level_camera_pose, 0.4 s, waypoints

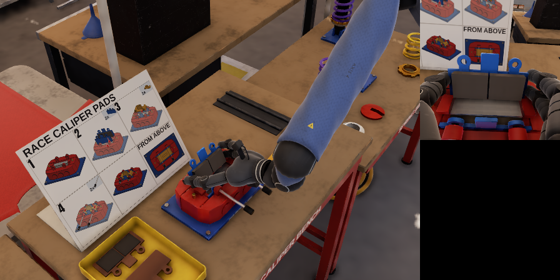R -24 897 878, -69 44 57, 64 0 77, 126, tips 0 -77 177, 15 71 179, -15 71 178. Base. Camera 1000, -2 68 74, 100 2 0
R494724469431544557564500577126t500500500i500500500m500500500 B500500500

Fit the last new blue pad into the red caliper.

R494724469431544557564500577123i500501500m500501500
